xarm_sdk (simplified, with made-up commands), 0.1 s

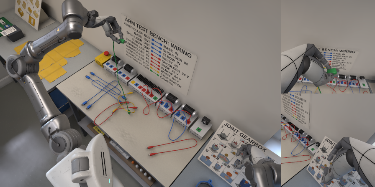R 562 -331 1123, -13 32 -94, 93 37 0, 10, tips 17 32 122, 18 70 124, 7 47 81, -11 43 71. L 528 341 1421, 17 -56 -81, -94 -35 4, 3, tips 16 -37 134, 18 -64 135, 7 -48 68, -11 -46 60. Base. Camera 11 -271 2058, 45 42 -79, 68 -73 0
right.set_servo_cartesian([562.3, -331.0, 1122.6, -179.9, -20.3, 111.5])
right.set_gripper_position(84)
right.move_thumb(16.6, 31.9, 121.9)
right.move_index(17.8, 69.7, 124.0)
right.move_middle(7.0, 46.9, 80.5)
right.move_ring(-10.8, 43.5, 71.2)
left.set_servo_cartesian([527.5, 340.9, 1421.5, 177.1, -36.0, -67.8])
left.set_gripper_position(22)
left.move_thumb(16.4, -37.4, 133.5)
left.move_index(17.6, -64.0, 135.2)
left.move_middle(7.3, -48.4, 67.8)
left.move_ring(-11.1, -46.5, 59.7)
base.move(0.0, 0.0, 0.0)

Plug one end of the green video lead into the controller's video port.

right.set_servo_cartesian([562.2, -330.8, 1122.8, -179.9, -20.2, 111.5])
right.set_gripper_position(82)
right.move_thumb(16.7, 31.7, 121.9)
right.move_index(17.8, 69.3, 123.9)
right.move_middle(7.0, 47.1, 80.0)
right.move_ring(-10.8, 43.5, 71.3)
left.set_servo_cartesian([532.8, 341.4, 1435.7, 177.1, -36.0, -67.8])
left.set_gripper_position(0)
left.move_thumb(17.6, -52.1, 128.6)
left.move_index(19.9, -48.8, 130.0)
left.move_middle(7.3, -48.4, 67.9)
left.move_ring(-11.1, -46.4, 59.6)
base.move(0.0, -0.1, 0.0)
